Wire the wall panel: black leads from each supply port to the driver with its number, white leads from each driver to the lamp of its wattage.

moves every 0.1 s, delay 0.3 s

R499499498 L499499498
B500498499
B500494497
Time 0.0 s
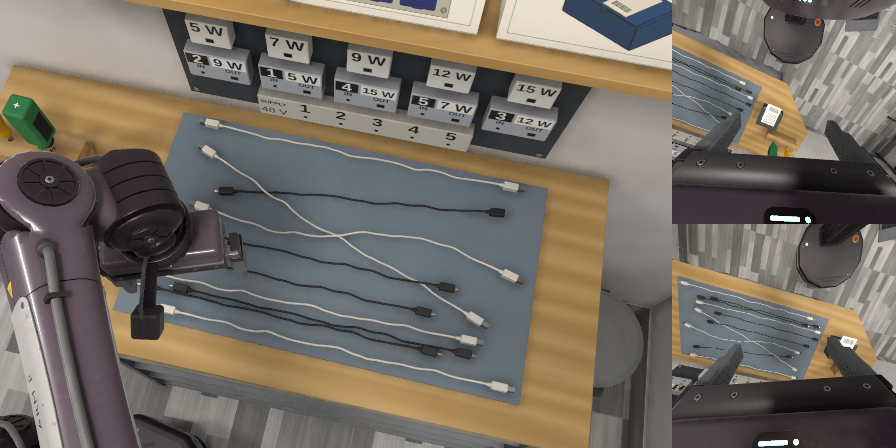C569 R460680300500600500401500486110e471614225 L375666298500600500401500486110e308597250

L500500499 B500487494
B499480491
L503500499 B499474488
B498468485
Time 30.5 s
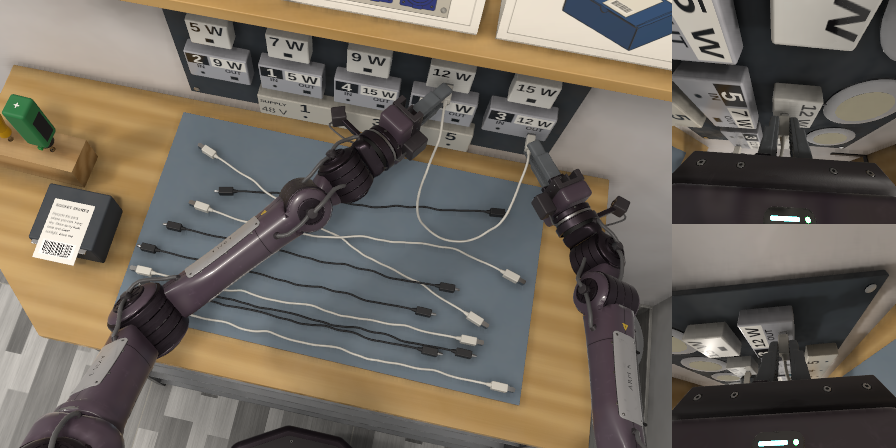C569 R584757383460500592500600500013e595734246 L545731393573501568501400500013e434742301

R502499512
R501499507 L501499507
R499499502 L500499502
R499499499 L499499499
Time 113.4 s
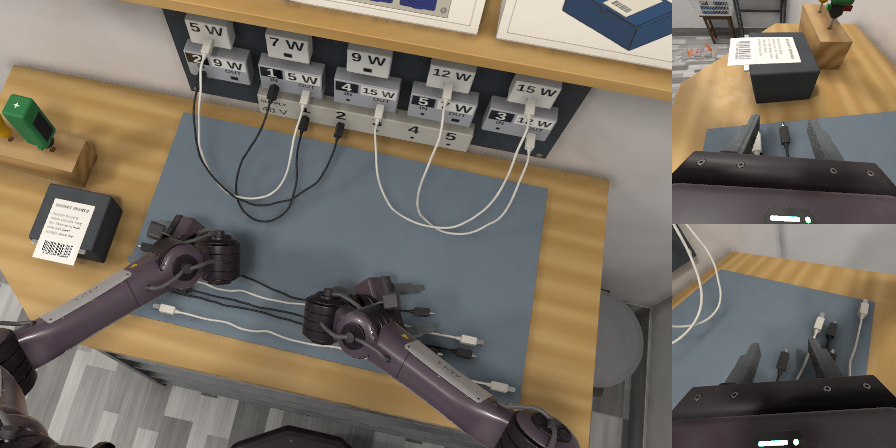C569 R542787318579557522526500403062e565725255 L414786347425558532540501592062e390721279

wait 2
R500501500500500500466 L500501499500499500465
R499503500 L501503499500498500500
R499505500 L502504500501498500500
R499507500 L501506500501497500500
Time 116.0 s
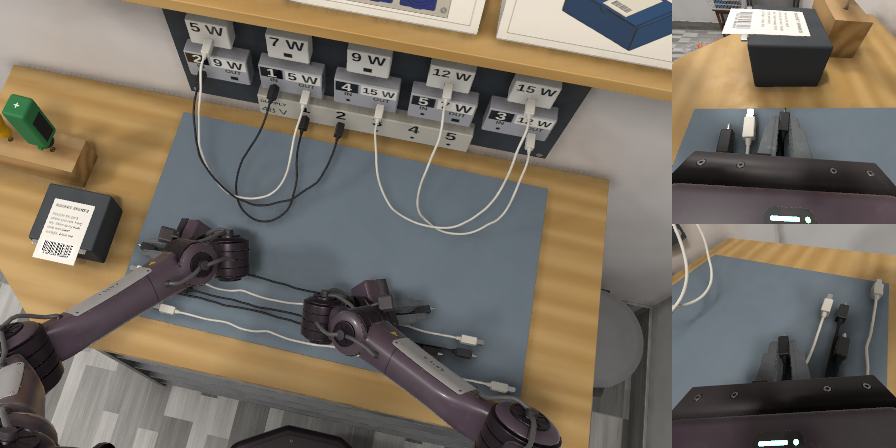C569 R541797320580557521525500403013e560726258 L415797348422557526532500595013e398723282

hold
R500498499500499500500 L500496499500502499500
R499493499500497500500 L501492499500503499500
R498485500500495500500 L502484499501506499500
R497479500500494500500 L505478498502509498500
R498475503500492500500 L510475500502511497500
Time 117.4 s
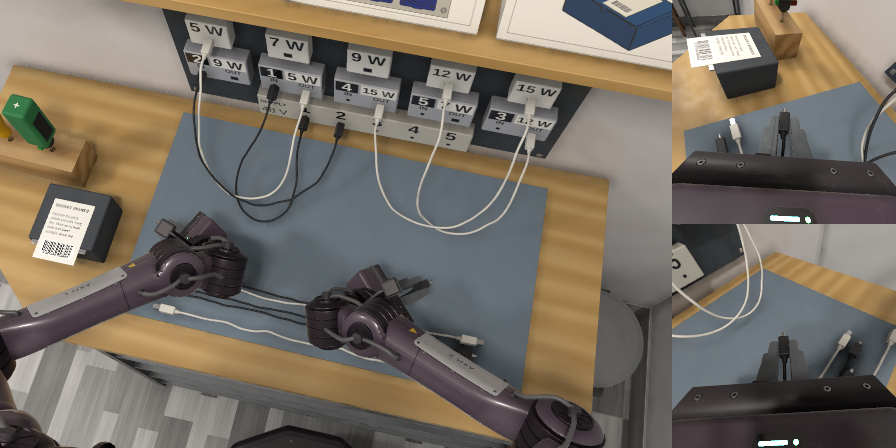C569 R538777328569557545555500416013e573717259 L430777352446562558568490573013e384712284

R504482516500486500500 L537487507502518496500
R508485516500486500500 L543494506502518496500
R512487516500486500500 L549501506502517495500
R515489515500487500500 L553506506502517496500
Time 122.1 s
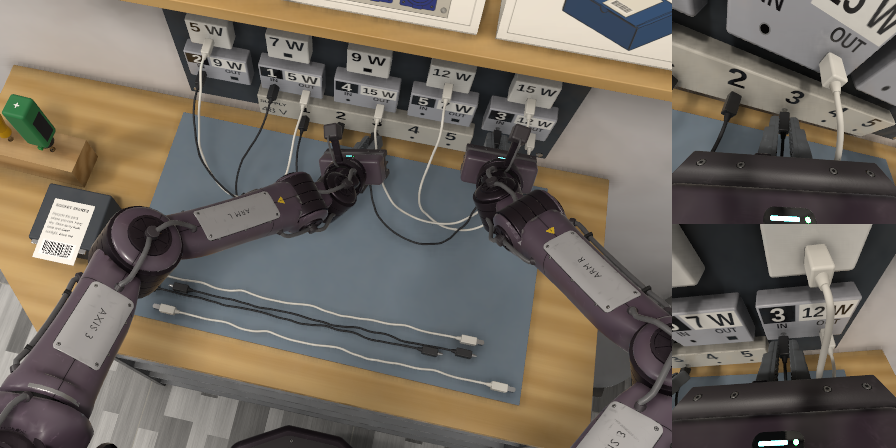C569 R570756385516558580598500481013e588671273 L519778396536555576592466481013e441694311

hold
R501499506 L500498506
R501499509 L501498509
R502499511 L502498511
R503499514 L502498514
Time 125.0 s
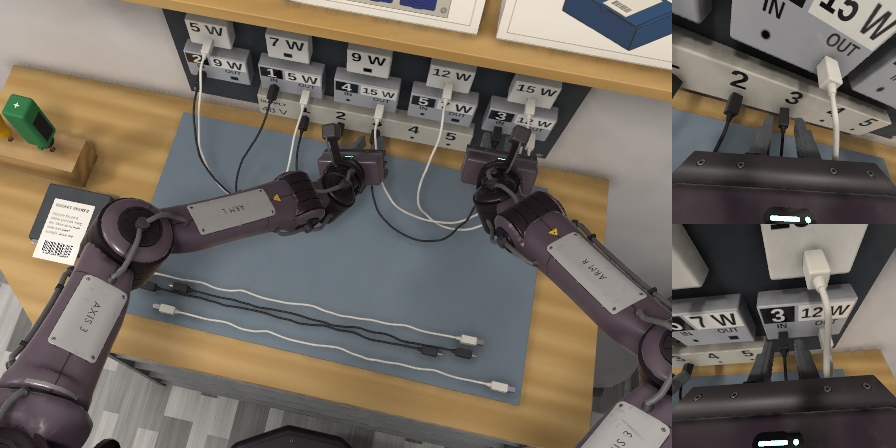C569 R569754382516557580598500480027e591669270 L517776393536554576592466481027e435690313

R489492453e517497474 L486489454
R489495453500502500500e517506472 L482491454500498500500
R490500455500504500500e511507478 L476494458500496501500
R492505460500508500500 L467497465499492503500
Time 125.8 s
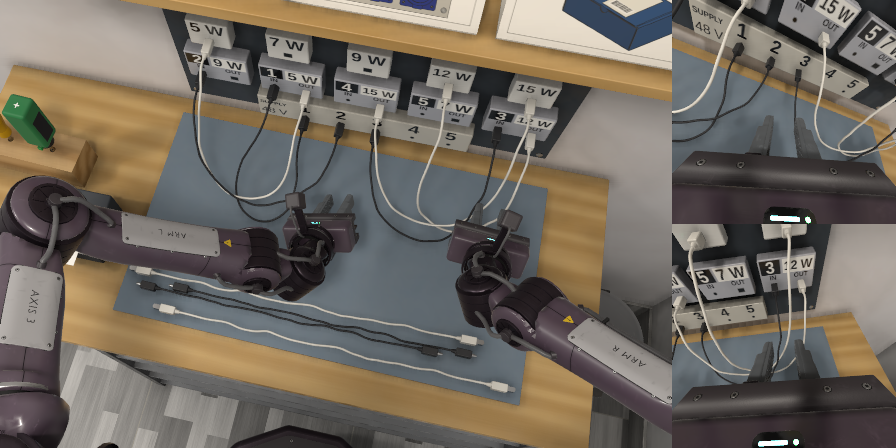C569 R563752345526557578595500469027e604669252 L499769359525556579595469493027e412684315

R497520468500517499500 L447506481498482506500
R497520469501517500500 L449505481498482506500
R497519471501517500500 L451505482498483505500
R498517473500517500500 L454505484498483505500
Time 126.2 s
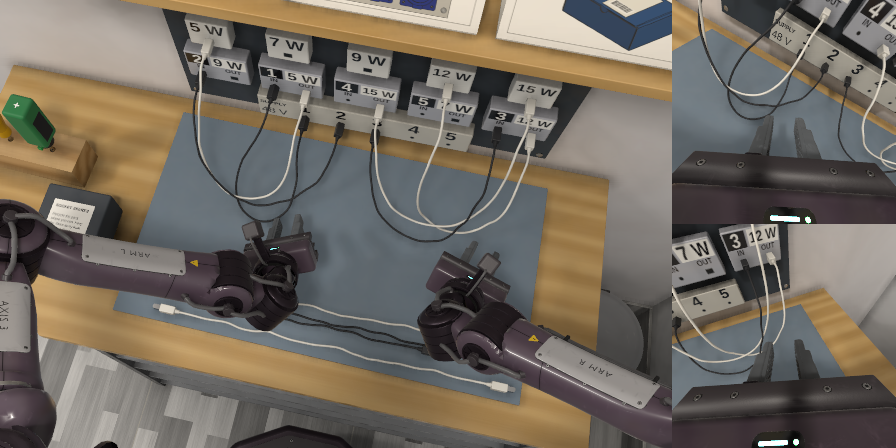C569 R562761332545557569584499446027e601682253 L476771350500560580595476518027e399693308

R498516475500517500500 L457505485498483506500
R498517475500517500535 L458505485499482506535
R497516476500517500500 L458504486499482506500
R498516476500517500500 L460505485498483505500
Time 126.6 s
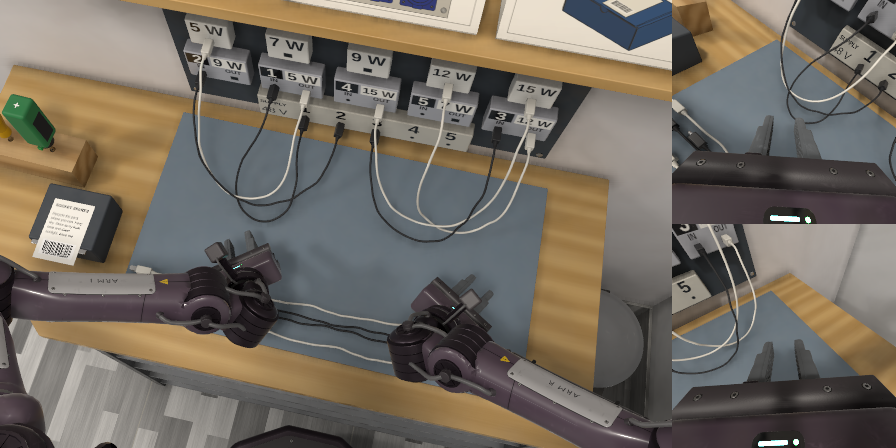C569 R561768321559557557569500428027e598695250 L458773343478562576590484540027e390701299

R498517476500517500500 L463506484498483505500
R496518476500516500500 L470509484499484505500
R496520477500515500500 L477514484499485505500
R497519480500513500500e486513500 L486516485499487504500
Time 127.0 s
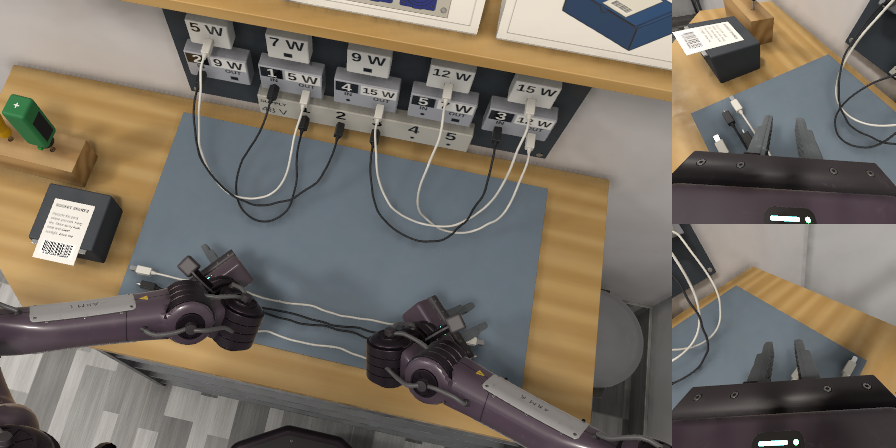C569 R560776309573557537545500411039e591710245 L438776336451561562575493566043e382711285

R498516485500510500500e489509501 L493516487499490503500
R498512490500506500500e492508500 L497512491499494502500
R498506494e495505499 L500506495500497501500
R499502497500501500500
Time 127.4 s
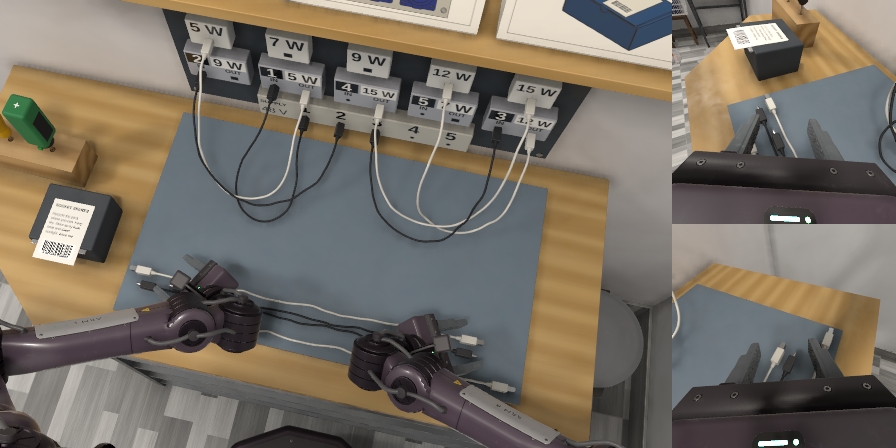C569 R559785301579557522526500404062e585716244 L431783329436558550561499579062e385716280

L500500499500500500500
hold
hold
hold
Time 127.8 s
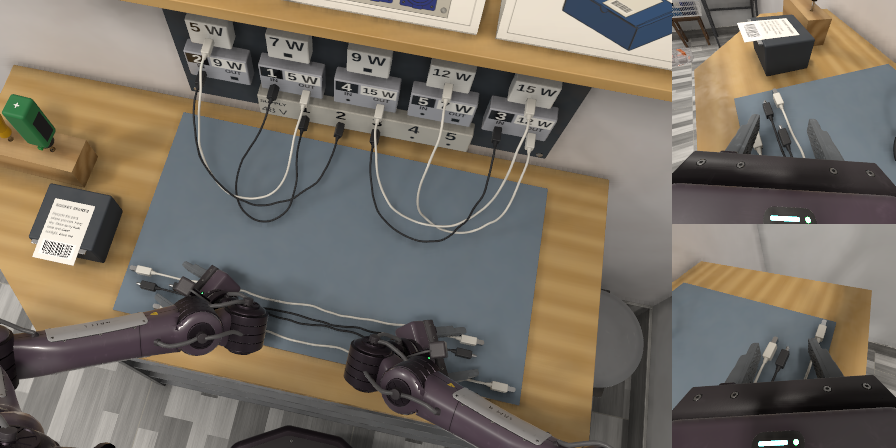C569 R558787299580557519524500403062e583718244 L430785328434558548559500581062e387718280

hold
R501499500
L501500499
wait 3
R500501499500501500468 L500501499500499500469
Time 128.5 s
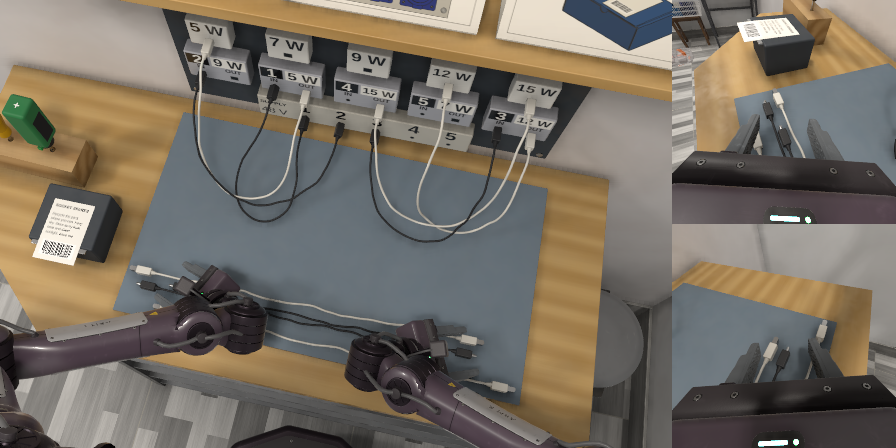C569 R559787300580557519524500403062e584718244 L431785328434558548559500581062e387718280

R499503499500502500500 L500503499500498500500
R499506499500502500500 L500505500500497500500
R499507499500503500500 L501506500500497500500
R499507499500504500500 L501506500500496500500
R498507499500504500500 L500506500500496500500
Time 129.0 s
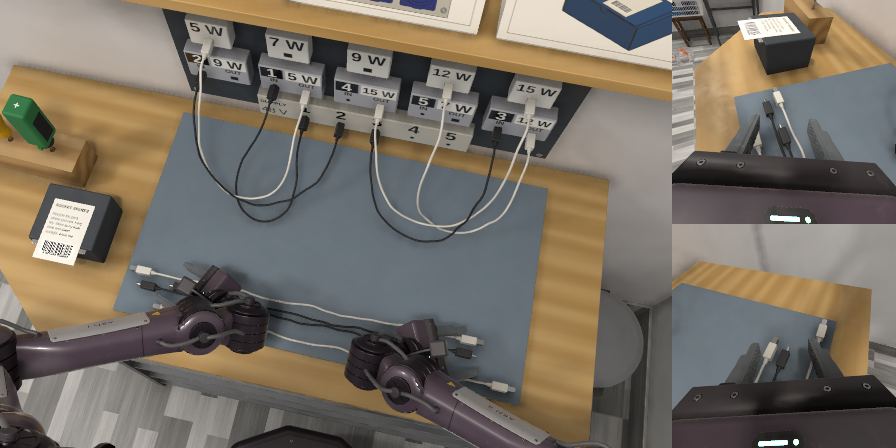C569 R558788300580557518522500402058e582719244 L431786328433558547557500582062e388719280

R498507500501503500500 L500507500500497500500
R499507500501502500500 L500508500500498500500
R500507499500501500500 L500510500
R500507499 L501511499
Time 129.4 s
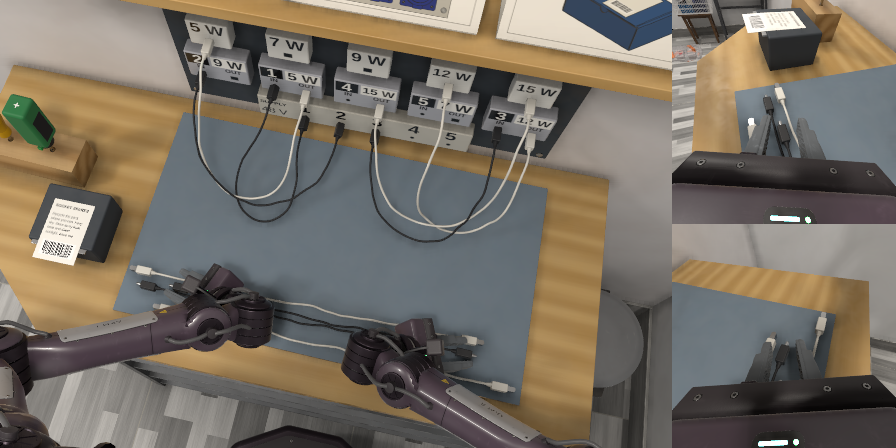C569 R558791300581557513516500401030e579721245 L431789329430558542552500585031e391721280

R500506499 L500508499
R500504499 L500505499
L500502499
hold
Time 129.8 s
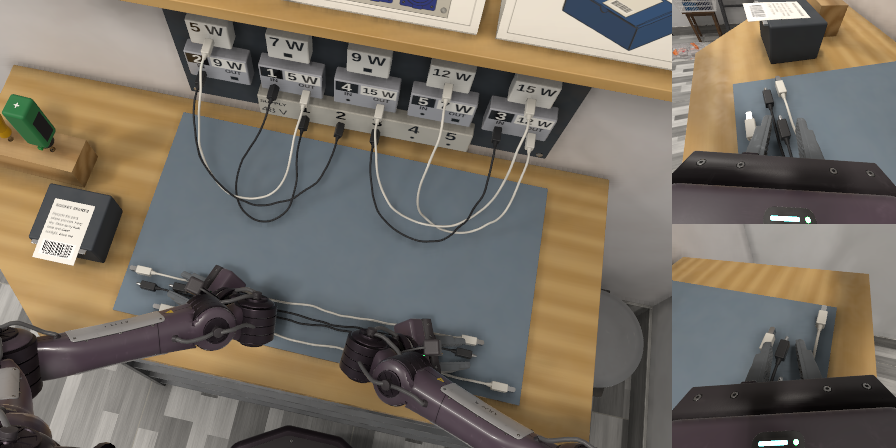C569 R558795300581557512515500401030e578722245 L431794329430558541551501586031e393722280

hold
hold
R500499499500500500489
hold
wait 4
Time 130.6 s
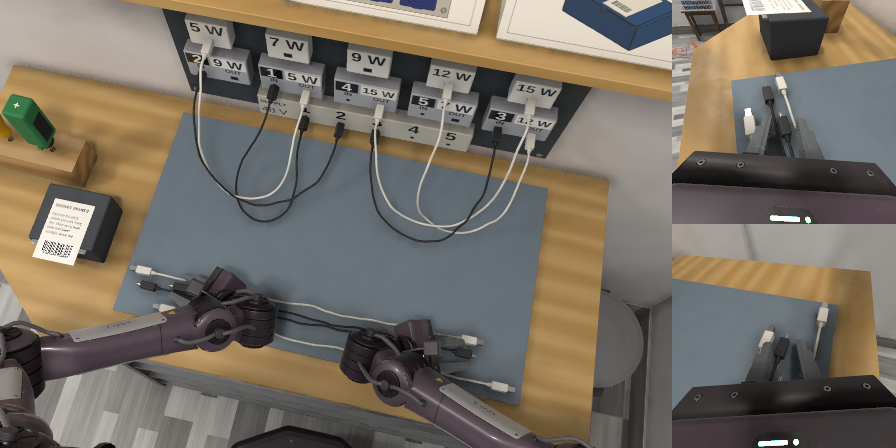C569 R558795300581557512515500401030e578722245 L431795329430558542551501586031e394722280

R500502499
R500505499
R500505499500500500491 L500500499501500500469
R500502499500500500481
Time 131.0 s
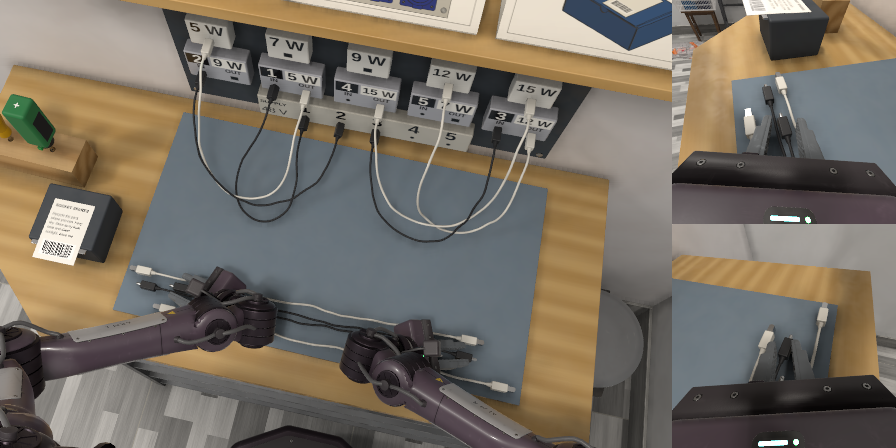C569 R558795300581557512515500401019e577722245 L431795329430558542551501586031e394722280

hold
hold
hold
hold
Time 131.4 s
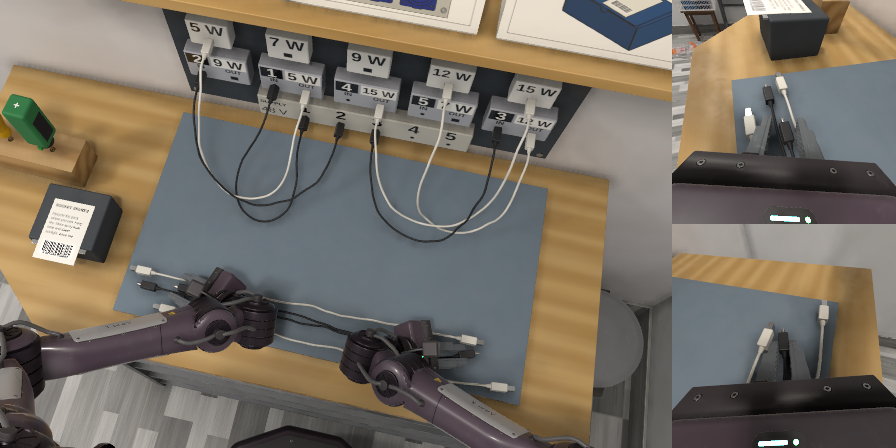C569 R558797300581557512515500401013e577723245 L431795329430557542551500586020e394722280

hold
hold
R500501500500500500510 L500500499499500500510
R500501500500500500507 L500500499500500500507
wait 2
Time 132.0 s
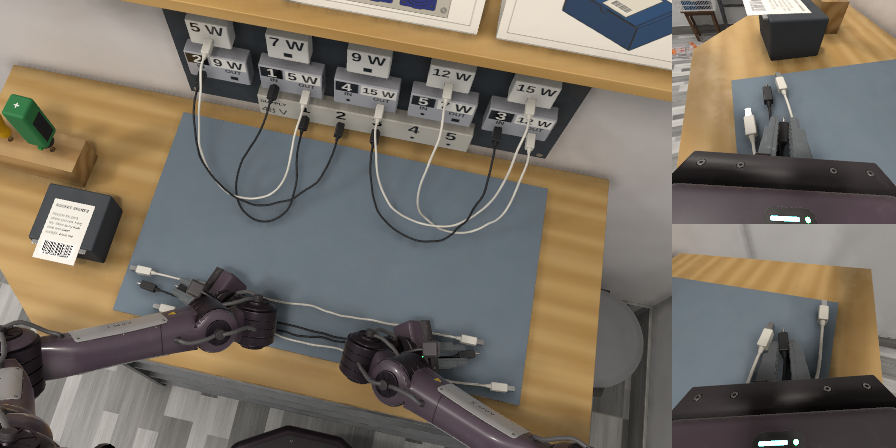C569 R558797300582557512515500401013e577723245 L431795329430557542551500586013e394722280

hold
L500499500
R501500498 L501498499
R503499499 L503497497
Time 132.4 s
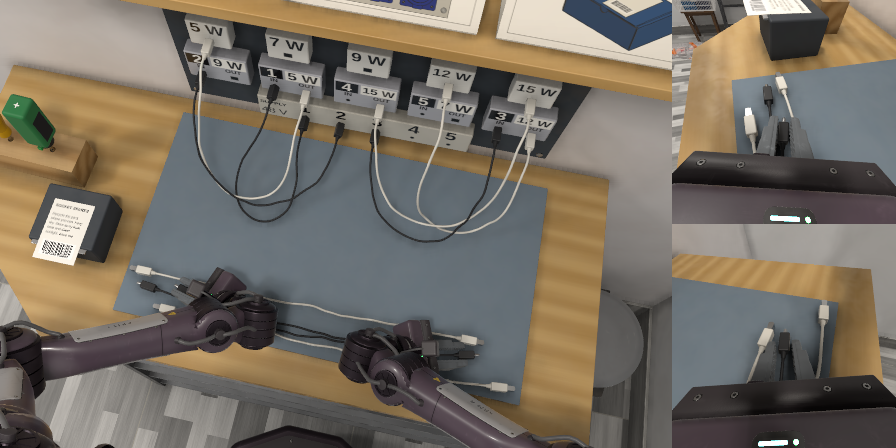C569 R558797300582556512515500401020e576723246 L431795329430557542551500586020e394722280

R505499499 L504498496
R505500499 L505500496
R503501500 L504501497
hold
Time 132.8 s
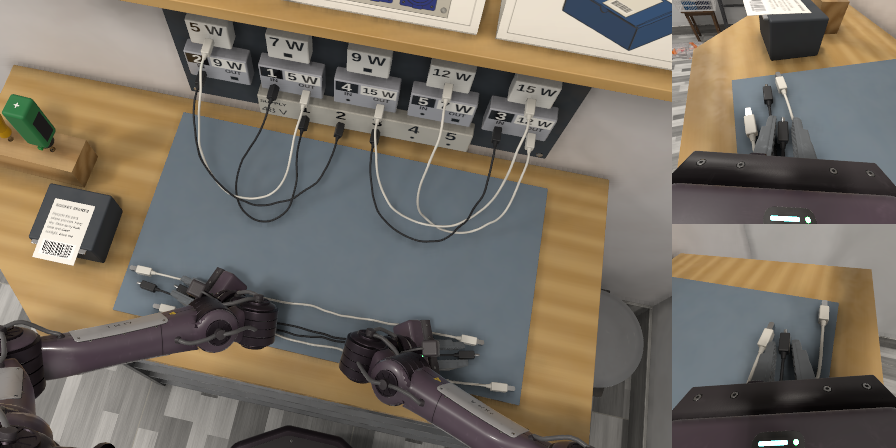C569 R559797300582557512515500401020e577722245 L432795329430557542551500586020e394722280

R500501499
R500501499500500501480 L500499500500500500480
hold
hold
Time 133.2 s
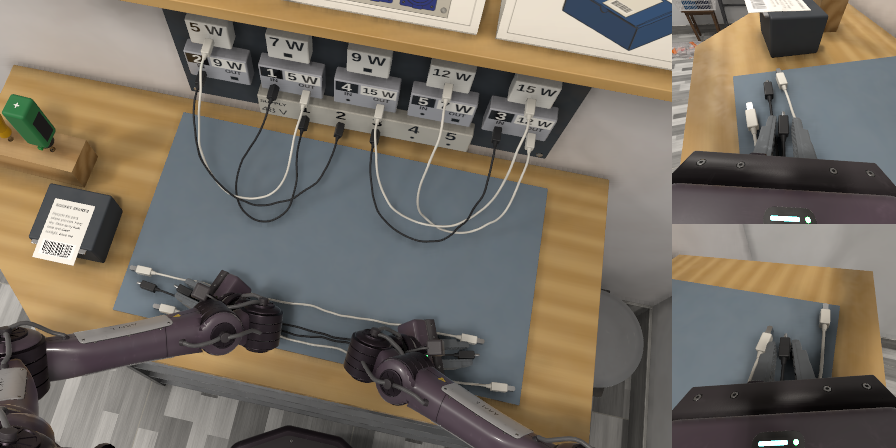C569 R560797300582556512515500401020e577722245 L433795328430557542551500586020e395723280

hold
hold
hold
hold
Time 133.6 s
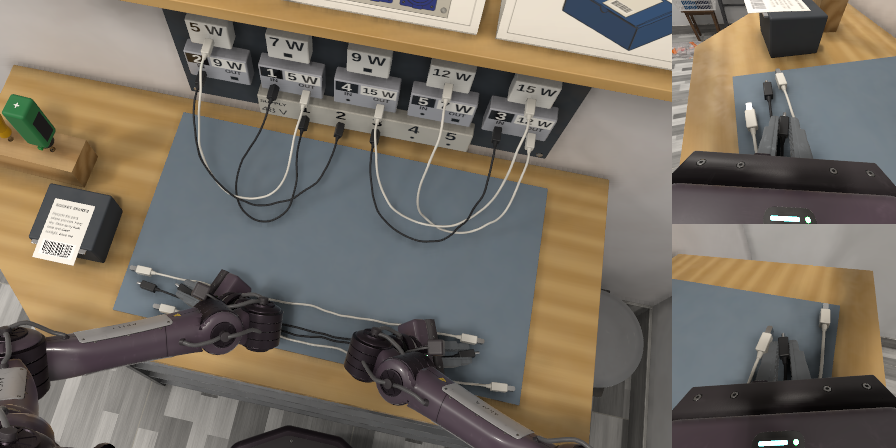C569 R560797300581557512515500401013e578722245 L433795328430557542551500586013e395723280

hold
R499500498 L500499499
R498498497 L500497499
R497494497501499500500 L501494499500501500500
R497489497502497501500 L502490499500503500500
R497483499503494502500 L503485500500505500500
R496479503504492503500 L506482502500508500500
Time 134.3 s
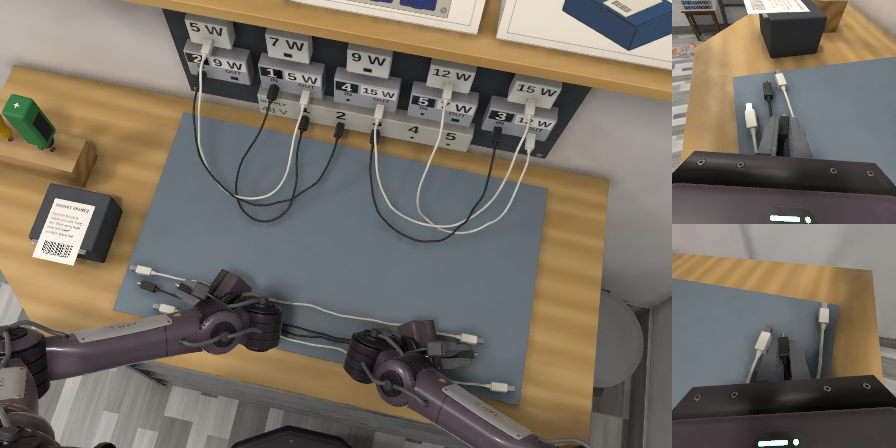C569 R559796300581557513515500401013e578722245 L434794328430557542552500586013e395723280

R495476510505490505500 L511480506500511500500
R493475516506487506500 L516478511500514500500
R491476522506486506500 L520477514500515500500
R489477526507485506500 L523477516500516500500
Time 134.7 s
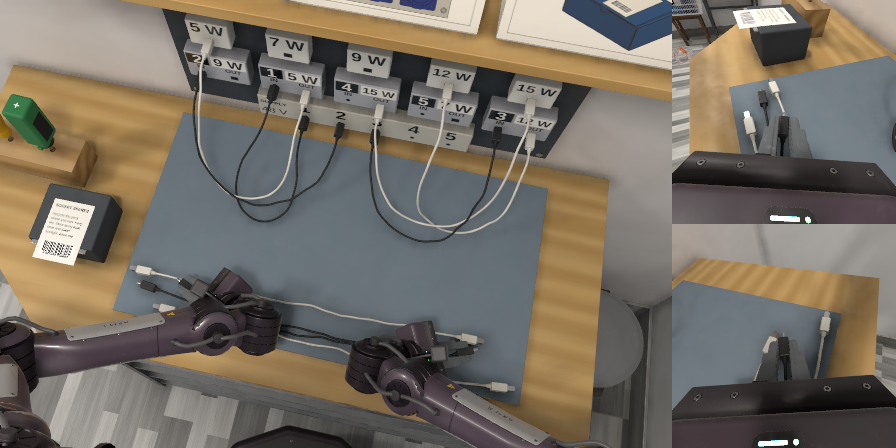C569 R557787302575560526527507404013e585716244 L437786329436557551562500579013e391719282

R488477528507484506500 L524477517500516500500
R487477528507484506500 L525477517500516500500
R487477528508485507500 L526477517500516499500
R486478527508485507500 L526478517500516499500
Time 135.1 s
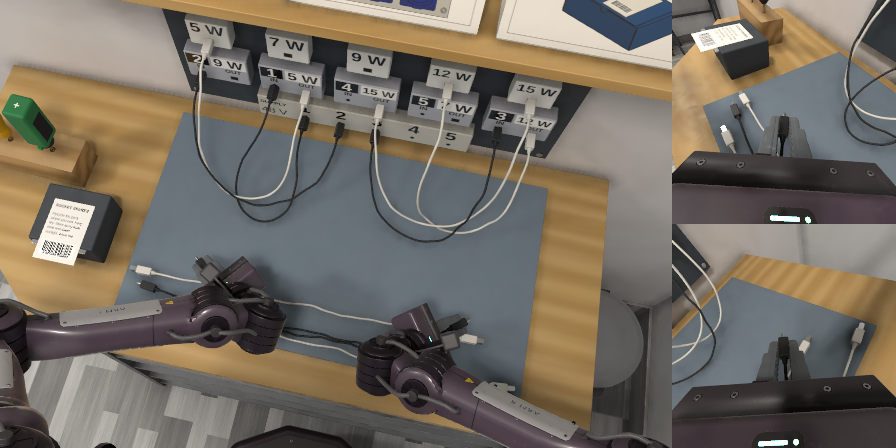C569 R552777313561563548547520414013e592706248 L446776337450558565579501561013e391714288

R484481525507484507500 L528481517500516500500
R482485523507484506500e503462523 L531483518501517500500
R479488520507485506500e497460528 L534484519501517500500
R478491517507485507500 L537486519500516499500
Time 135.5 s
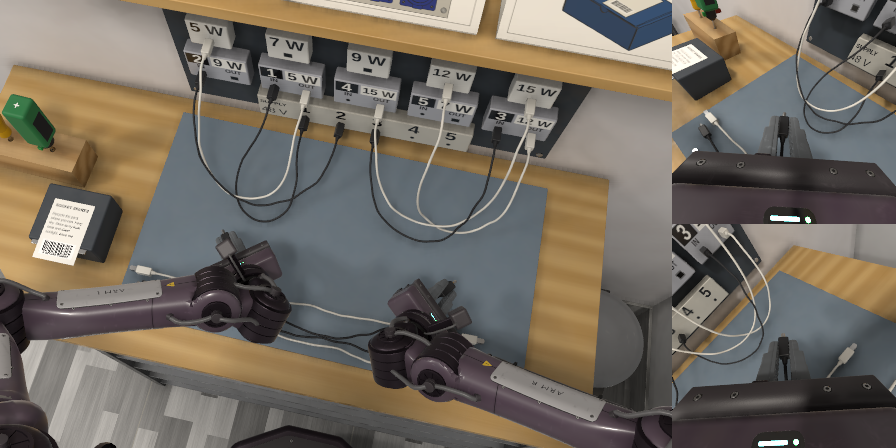C569 R546768325540562567563535431013e596691256 L459767345467558575592500540013e392709294

R477492517507485507500 L537488518499516499500
R478493516507485506500e486476521 L537488518500516500500
R478492515507484506500e493491508 L538488518500516500500
R479492514507484506500e498502501 L538488518500516499500e515478516
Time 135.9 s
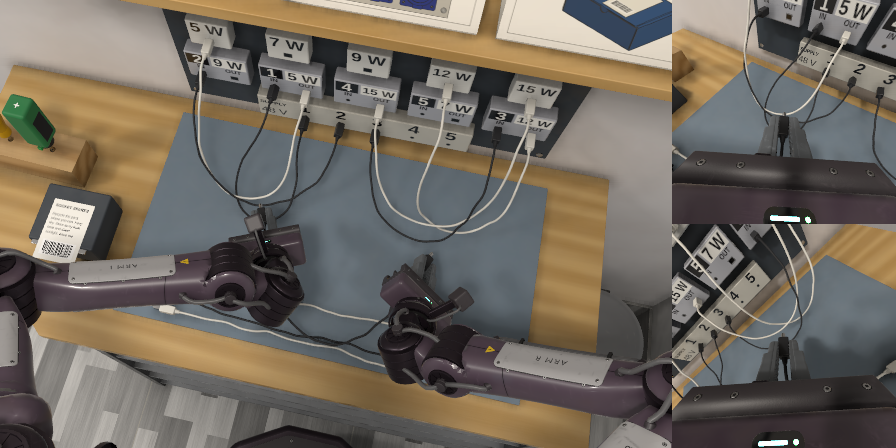C569 R536764334516557580572549451013e592673269 L475761354488558581599500515013e398702302

R480493516507486506500e500508499 L536488518500515499500e514479514
R483495519506488506500e501512498 L531490518500514500500
R489500524505490504500e502516495 L524492519500511500500
R496506529503493503500e501519495 L517495520500507500500
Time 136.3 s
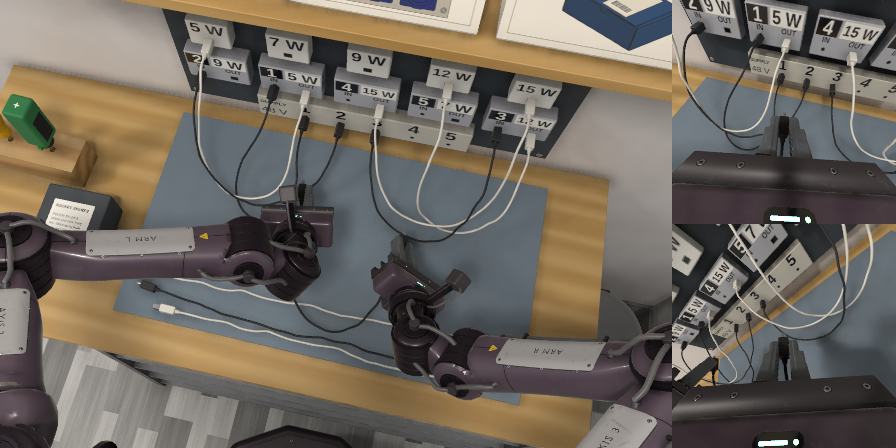C569 R527761341492549587576559474013e590672271 L491756363507558581600500491013e405692310

R503510534e499524495 L511497521
R508513537e496527496 L506498521
R511515538500500500500e490520504 L504498521
R511515538e484514512 L503499521
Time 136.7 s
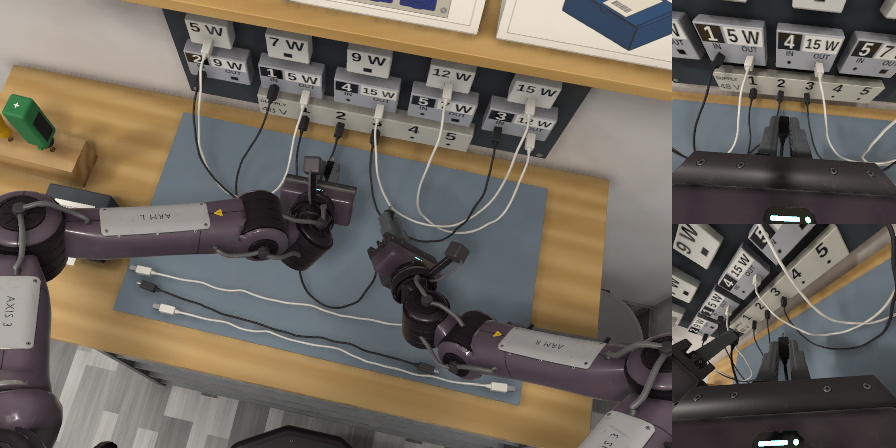C569 R524763355480544588575564485013e591680269 L500754373516558580598500480013e410688313

R509514538 L504500520
R509514536 L503499520
R509513531 L503499519
R509512525 L503499518
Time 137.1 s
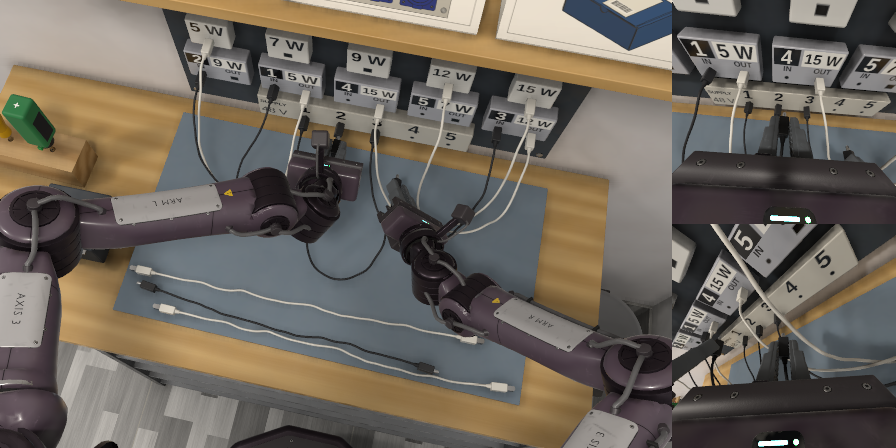C569 R528769370480544588575564485013e587686271 L502754382516558580598500480013e413687314

R509511519 L504498515
R508510514 L503498513
R506507509 L502499509
R504504505 L500499506
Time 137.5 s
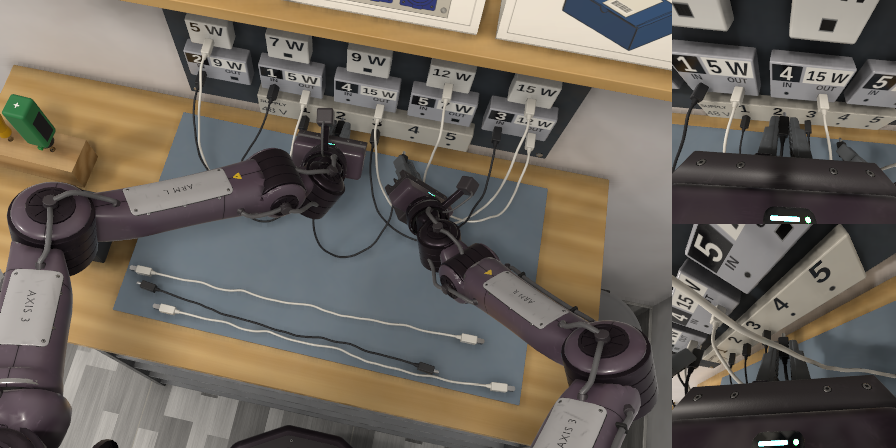C569 R533776385480544588575564485013e577693276 L503754392516558580598500480013e419687315

R502501502
hold
R499499499
L499499499
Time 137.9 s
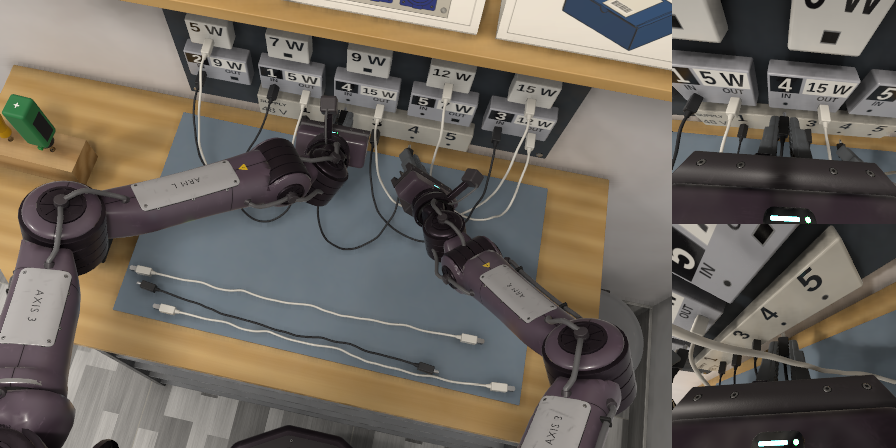C569 R535779388480544588575564485013e574695277 L504754395516558580598500480013e421687315

hold
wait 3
R499498498
L499498498
hold
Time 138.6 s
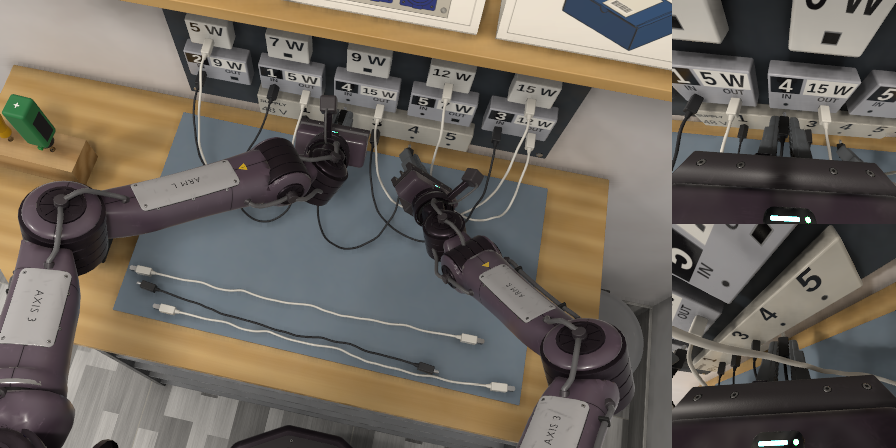C569 R535779388480544588575564485013e574696277 L504754395516558580598500480013e421687315

hold
hold
R501499502 L500500503
R502499505 L501501506
R501499506 L502500506
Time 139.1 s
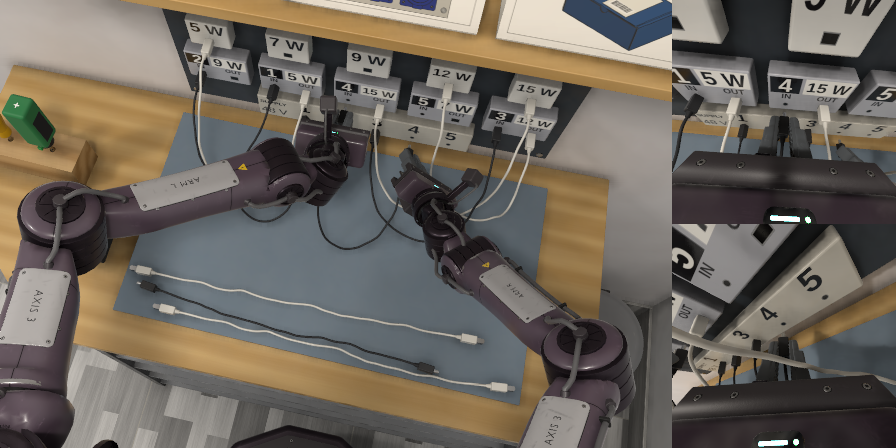C569 R535779388480544588575564485013e574695277 L504754395516558580598500480013e421687315

R501499505 L501499504
R501499504 L500498504
R501498503 L500499504
R500498504 L501499504
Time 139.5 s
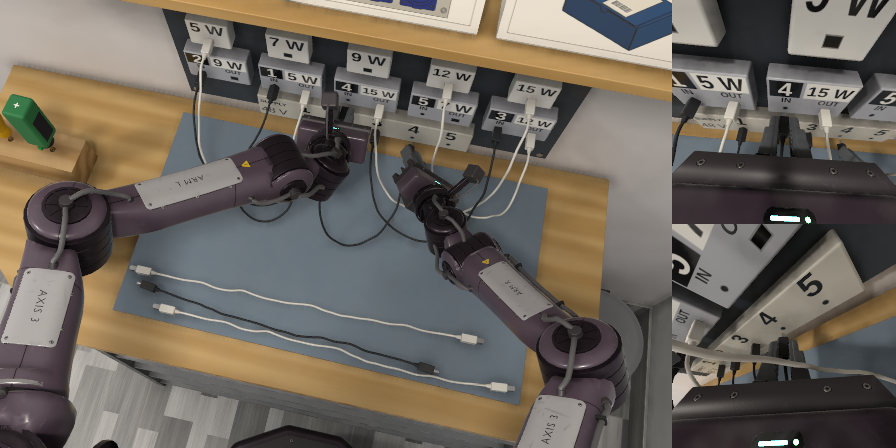C569 R535779391480544588575564485013e572696278 L505755397516558580598500480013e423687315

R501499505 L500500505
R500499504 L500500505
hold
hold
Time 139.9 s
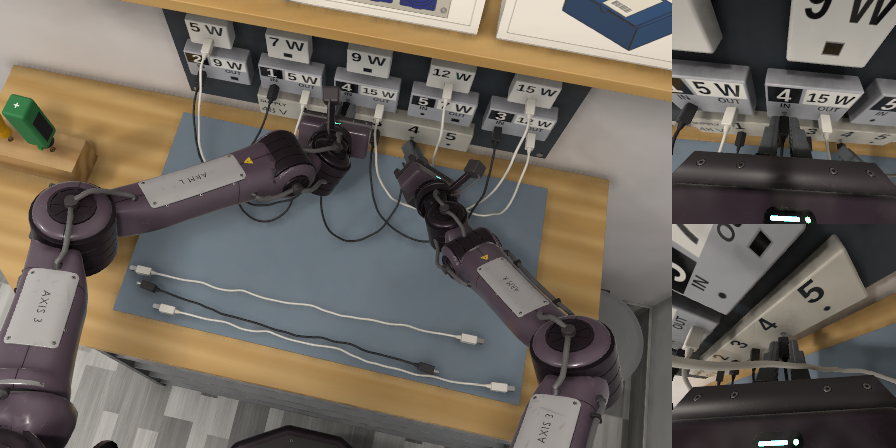C569 R536779393480544588575564485013e570697279 L505754399516558580598500480013e425687315

R501499506 L500500506
R501499509 L501500509
R502499511 L501500512
R502499513 L502500514
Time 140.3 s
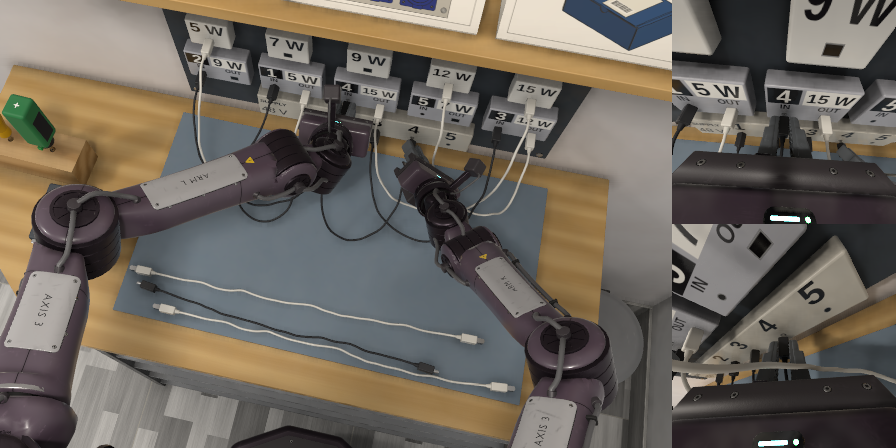C569 R536779393480544587575564485013e570697279 L505754399516558580598500480013e425687315

R503499514 L502500515
R502499513 L502500513
hold
R502499511
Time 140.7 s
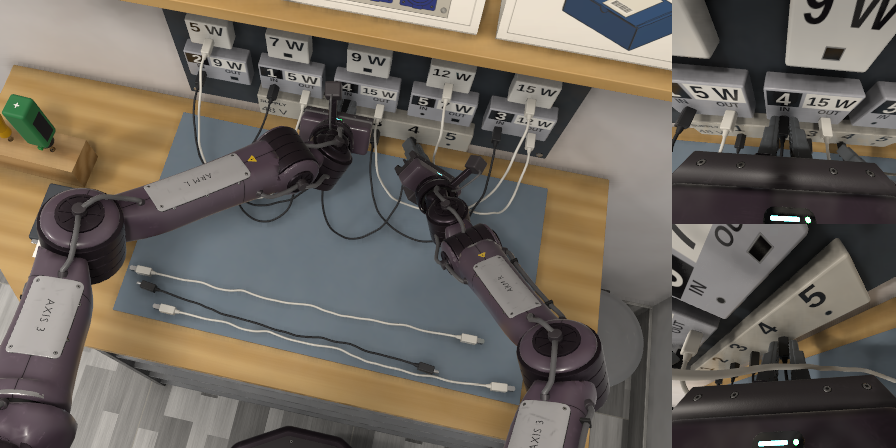C569 R536779394479545587575564485013e567698280 L506754401516559579598501480013e428687315

R501499507 L500499507
R500499502 L499499502
R499499499 L498499499
R499499497 L498499497
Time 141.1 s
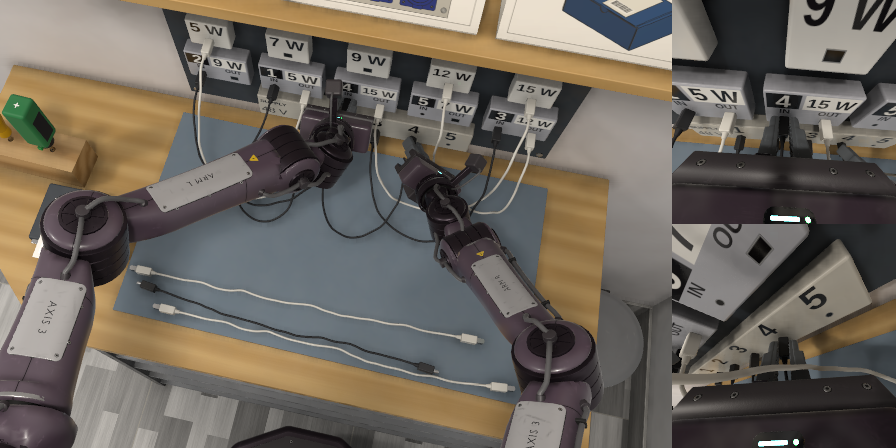C569 R536779394480545587575564485013e567698280 L506754401516559579598501480013e428687315

R499499497
hold
hold
R499499497500500500514 L498499498500500500514
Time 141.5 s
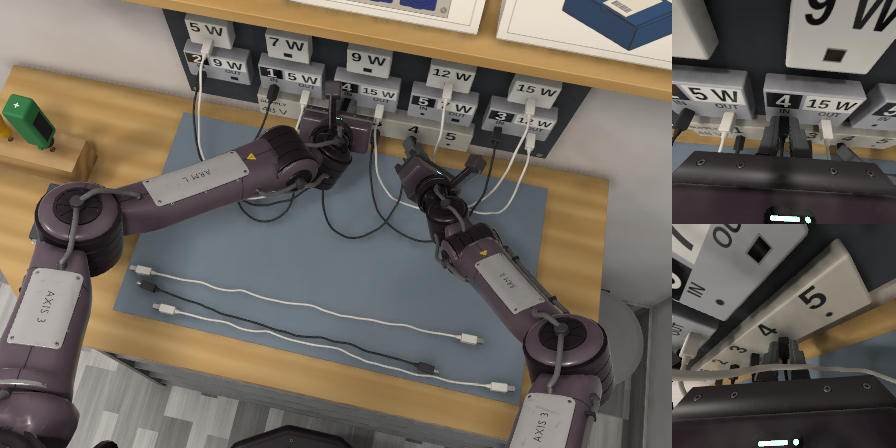C569 R536779394480544587575564485013e570697279 L506754401516558580598500480013e425687315

hold
hold
L498499497
hold
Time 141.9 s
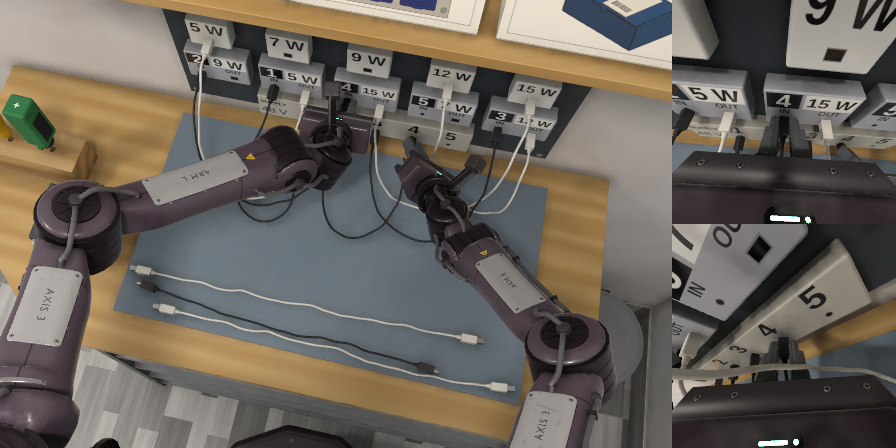C569 R536779394480544588575564485013e570697279 L506754401517558580598500480013e425687315

hold
R500497497e497498503 L499498497
R501496493 L498495494
R502492486 L496491487
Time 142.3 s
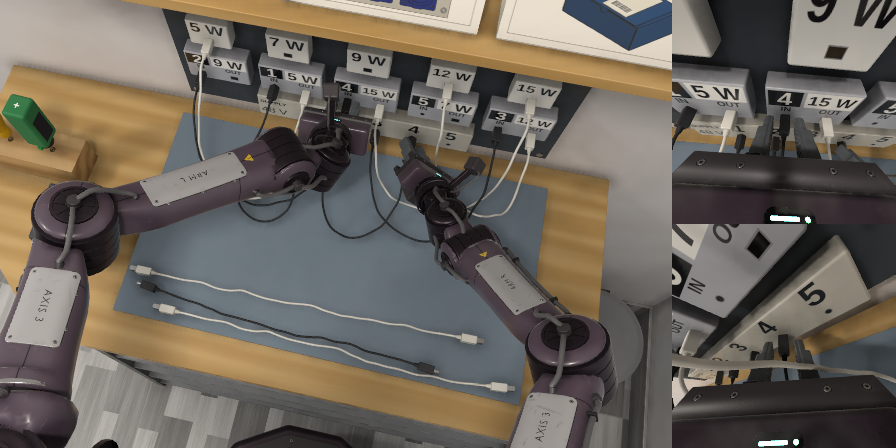C569 R536779393480544588575564485027e570697279 L505754400517558580598500480027e425687315

R502489476 L495487477
R500487466 L493486468
R497487457 L491488459
R494487453e525487483 L489491453
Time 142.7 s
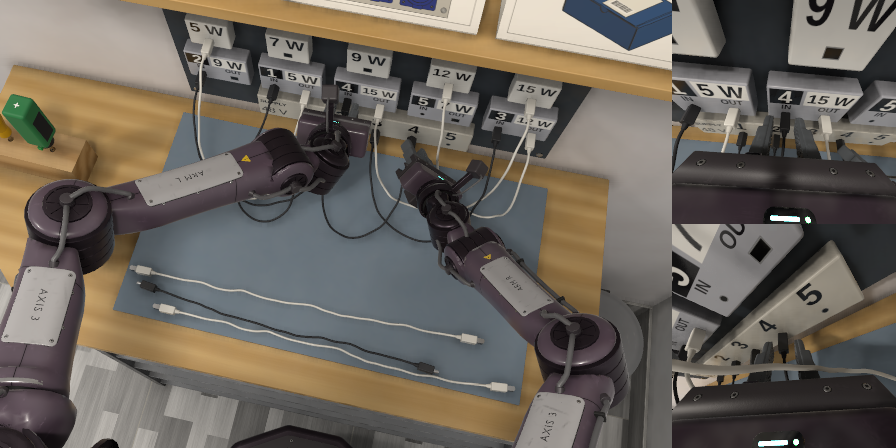C569 R537777389480544588575564485027e577693277 L504752396517558580598500480027e420686315

R493489450e524492478 L488493451
R493491455e521500475 L489495456
R495492465e514500482 L492496465
R497494479 L495498478
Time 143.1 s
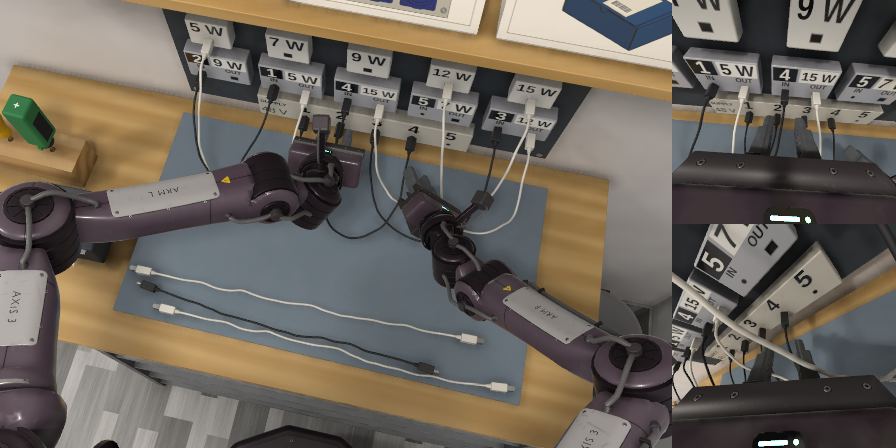C569 R536771370480544588575564485027e590687267 L501747378517558580598500480027e409686313

R498499491 L497500491
R498500498 L498500498
hold
R499499499
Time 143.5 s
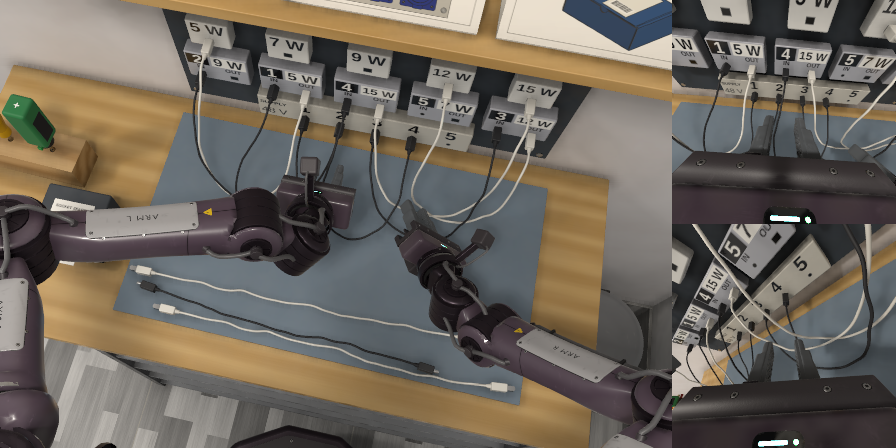C569 R534768357480544588575564485027e594687262 L498746365517558580598500480027e405689311

hold
hold
hold
hold
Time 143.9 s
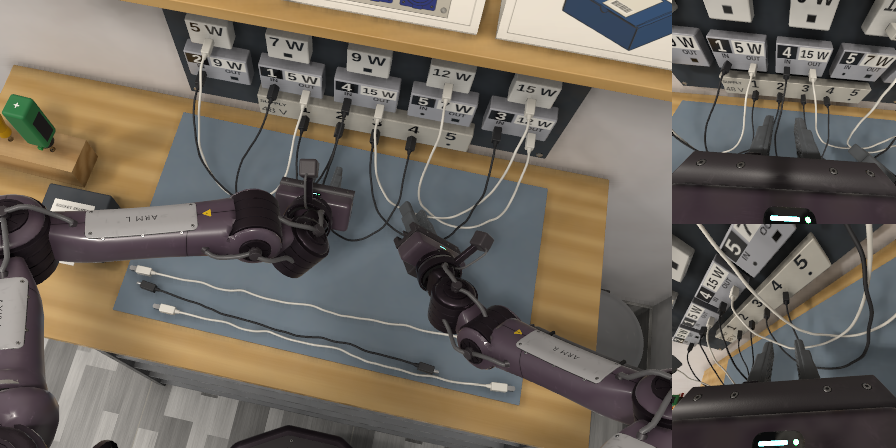C569 R534769357480544588575564485027e594687262 L498746365516558580598500480027e405689311

R499498499 L500498499e503496502
R499493499e499494501 L500492499e503490502
R500484499e499486502 L499484499e501484501
R499477499e499480501 L499478498e500481500
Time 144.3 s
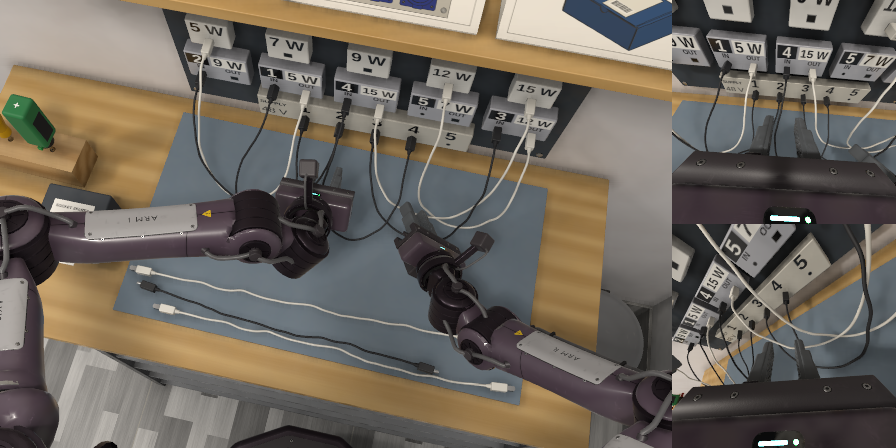C569 R534769357480544588575564485027e594686262 L498746365516558580598500480027e405688311

R499473499e500478500 L499474498e501479500
R499473499e500477501 L499473499e501478500
R499476499e499478502 L499476500e501478501
R499479499e498480502 L499479499e501479501
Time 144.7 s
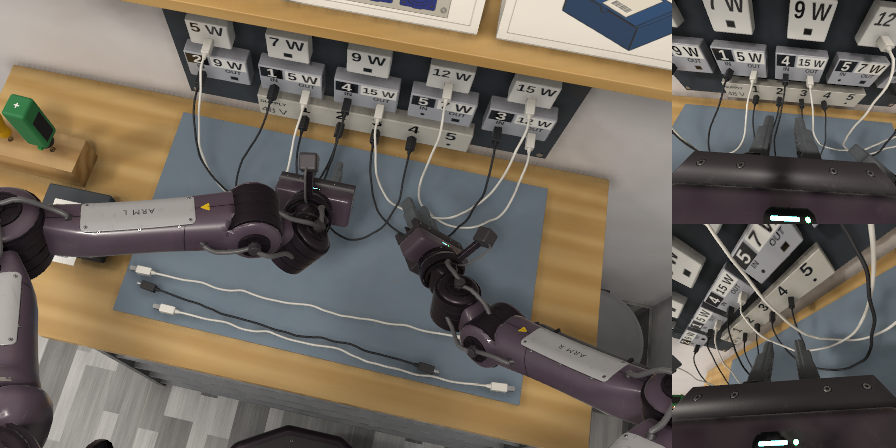C569 R534761357480544588575564485027e595678261 L498738365517558580598500480027e405680311

R499482500e497482503 L499482499e502478501
R499488500e496487504 L499488499e502480501
hold
R499499498500500499500
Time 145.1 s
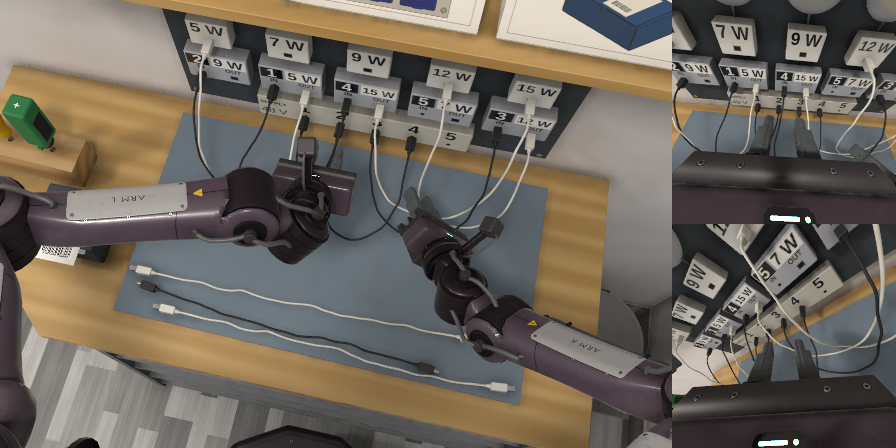C569 R534751357480544588575564485027e595668261 L498728365517558580598500480027e405671311

hold
hold
hold
R500501495500502499500 L494502497500498500500
